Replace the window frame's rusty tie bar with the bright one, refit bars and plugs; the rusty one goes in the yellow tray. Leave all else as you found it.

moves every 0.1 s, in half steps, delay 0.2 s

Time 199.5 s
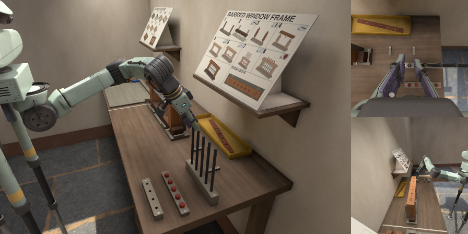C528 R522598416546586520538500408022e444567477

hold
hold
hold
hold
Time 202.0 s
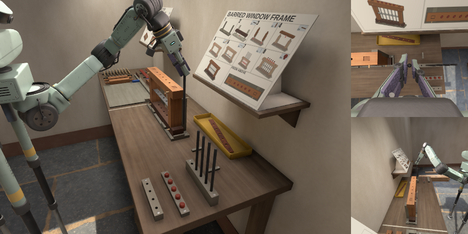C528 R512551444547587517534500406009e427548485

R475424581e468472504
R471436585e466478508
R468452597502496501500e463484515
R467468605502492501500e460492523
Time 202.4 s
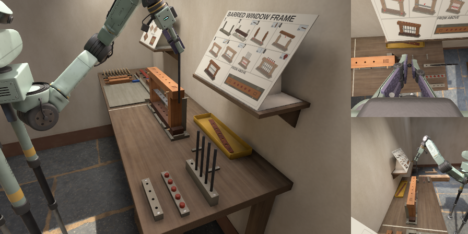C528 R507535460547587516532499405009e420542486

R466484609500488500500e459500531
R466494607501486498500e460506533
R466498609500484500500e462508530
R466500609502486501500e463506526
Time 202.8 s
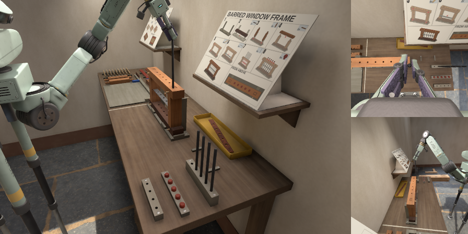C528 R500529482546587518538499407009e412542492

R466500607500486500500e467506523
R466500609500486500500e468506519
R466500609500486500500e472502515
R465500611502484501500e476500512
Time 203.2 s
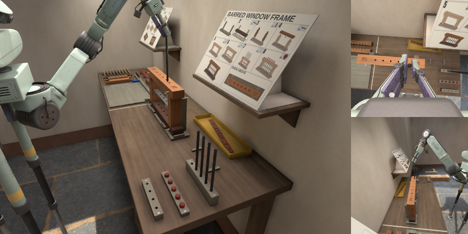C528 R493529505544587523547499412009e405543497

R465498607502484501500e482498506
R464498608500486500500e486498503
R464500608501488498500e488498502
R468504604503490499500e494498500
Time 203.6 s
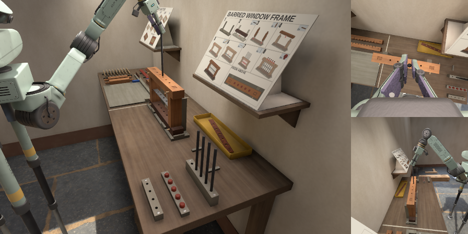C528 R486530527541587528556500417009e401543498

R475508581502492501500e496498498
R482508553e499500502
R491504527e497502501
R498502510e498502499
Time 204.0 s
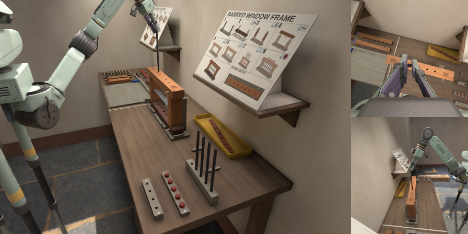C528 R480531546540587530561500421009e400543498

Re501502498
R501498498
hold
hold
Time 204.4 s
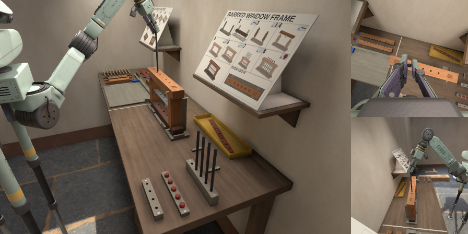C528 R479531549540587530561500421009e400543498

R498500504
R497502507
R495504511
R495504511
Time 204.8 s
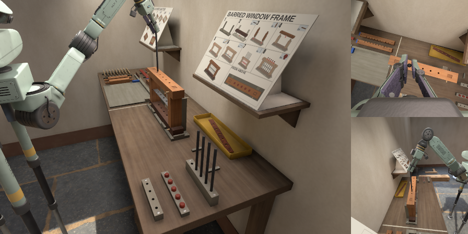C528 R479531549539587530561500421009e401543498

R495502511
R496502509
R498504506
R499506502
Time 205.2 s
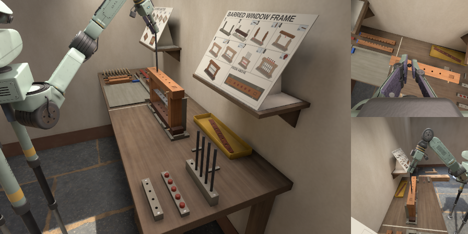C528 R478532552539587530561500421009e400543499

R500506500
R500508500
R500510500
R500510500
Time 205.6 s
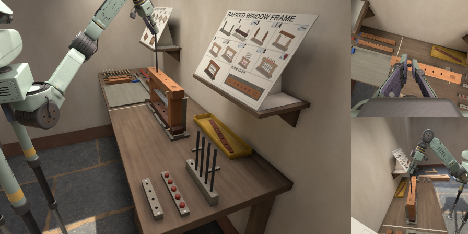C528 R478533552539587531561500421009e399545500

R500506500
hold
hold
R500522500
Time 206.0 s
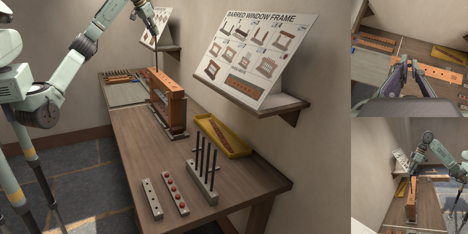C528 R478535552539587530561500421009e398546501

R498544499
R497566501
R498572499e463550537
R500576500e467552534
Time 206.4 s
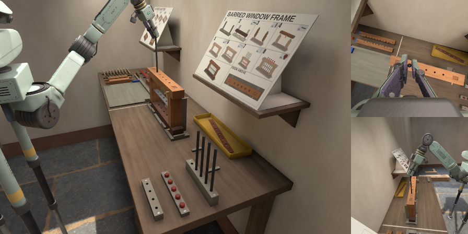C528 R478541552540586531561501421009e394553507

R500574500497502501500e473548528
R500566500497502503500e480542522
R498554499e487534516
R499530497e492520510
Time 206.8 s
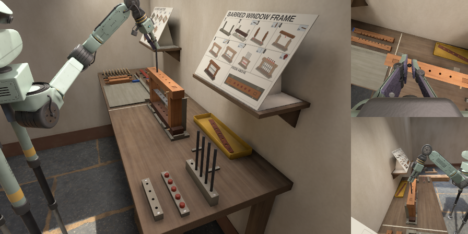C528 R478557552539587530561500420009e388563513

hold
hold
hold
R500500500
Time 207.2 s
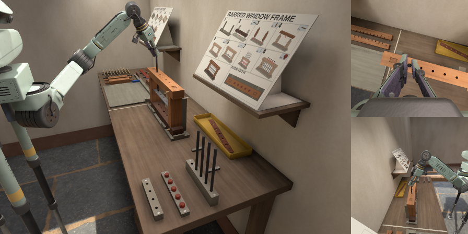C528 R478562552539587530560500420009e386565514

R500504500
R500508500
R500510500
R500510500
R498508499
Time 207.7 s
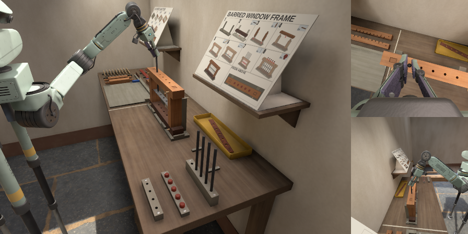C528 R478563552539587529560500420009e386566515

R498508499
R500506500
hold
hold
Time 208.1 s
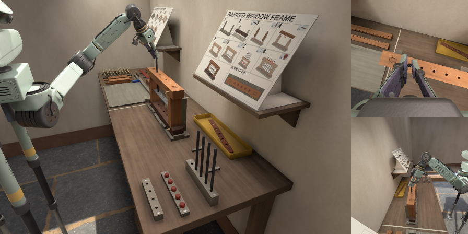C528 R478565552539587530560500420009e385568515

hold
R498520499
R500546500499500502500
R500566500e482538512
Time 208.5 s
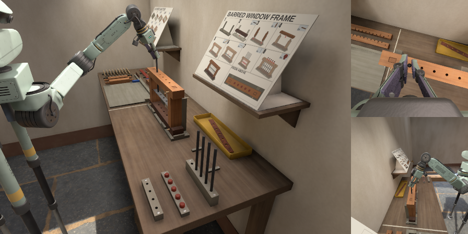C528 R478567552539587530560500420009e385569516

R500568500497500503500e483536510
R498558499
R498548499497500501513
R498528499
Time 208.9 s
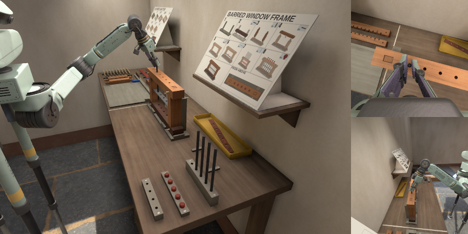C528 R478580552538588529560500420009e382577518

hold
R500500500500500500500
hold
hold
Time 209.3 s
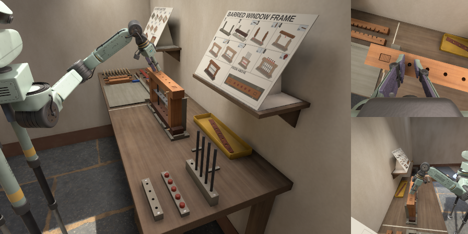C528 R478583552538588529561500420022e381579519

R503486493
R506474481
R512476455500504500500
R519488432500506500500e510492498
R527496409500508500500e510494498
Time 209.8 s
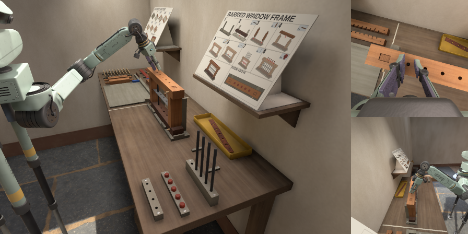C528 R479580549538588528560500420022e382577518

R532496396501508498500e517490496
R532496390501510498500e512472492
R532496392500510500500e515464489
R531496394500510500500e526474489
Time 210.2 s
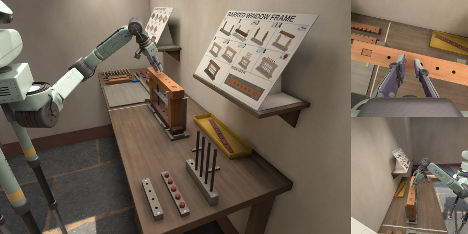C528 R484579530540588527556500417022e385574517

R532496390500510500500e537484489
R532496392498508499500e542484487
R532496392499508497500
R530496396501510498500
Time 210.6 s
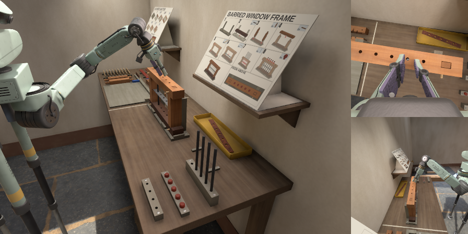C528 R491578508542587525550501414022e391570515

R532496392500510500500e552482478
R532496392500508500500e554478475
R531498394500508500500e555480473
R534500393499508497500e559482468
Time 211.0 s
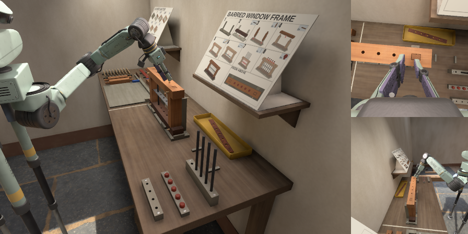C528 R497577486544587522545500411022e402566510

R534504393499508497500e560482464
R533508395500506500500e562484461
R535512393500504500500e564484455
R536516396e564486451
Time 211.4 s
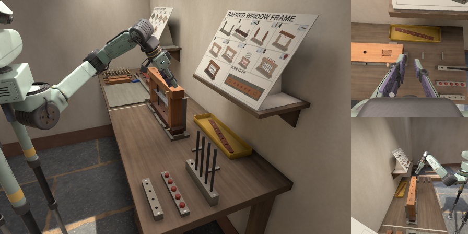C528 R504578463546587520540500408022e415562503

R537520394e572500446
R534522397
R536524396
R536522398
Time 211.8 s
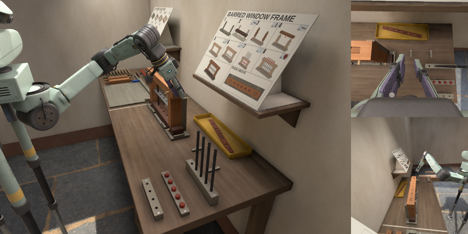C528 R511581442546587520539500408022e430561491

R536524398
R536528402e552500431
R538532408e545502434
R533530431
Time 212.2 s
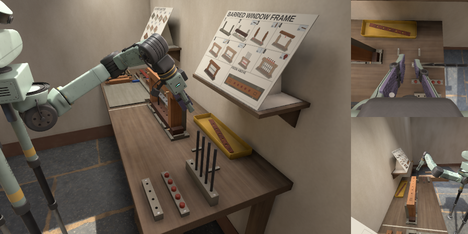C528 R519586420545587520539501408022e442561476

R525526456
R512514481
hold
R500500500
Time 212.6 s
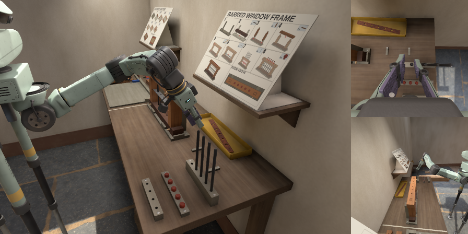C528 R525592407546587520539501408022e448562467

hold
R500502500
R499512502
R501522503
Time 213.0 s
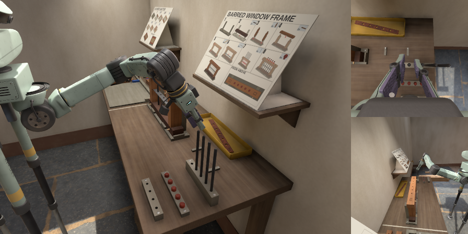C528 R525592407546587520539500408022e448562468

R503528503
R502526501500502500500
R500516500
hold
